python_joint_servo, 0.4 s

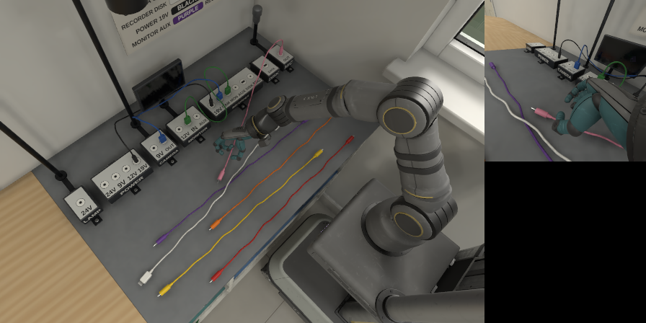R joints 6 32 12 107 -107 -33 109, 511 175 855, -20 49 -85, 92 39 0, 12, tips 14 22 91, 14 57 92, 5 36 62. Torso joints 493. Base. Camera 213 452 1655, 29 -34 -90, -69 -72 5
arm.servo_j([0.097, 0.566, 0.206, 1.864, -1.868, -0.567, 1.911])
arm.gripper.move(0.012)
arm.move_thumb(0.014, 0.022, 0.091)
arm.move_index(0.014, 0.057, 0.092)
arm.move_middle(0.005, 0.036, 0.062)
torso.move(0.493)
base.move(0.000, 0.000, 0.000)

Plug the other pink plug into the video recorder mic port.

arm.servo_j([0.089, 0.620, 0.240, 1.869, -1.802, -0.526, 1.831])
arm.move_index(0.014, 0.057, 0.091)
arm.move_middle(0.005, 0.037, 0.062)
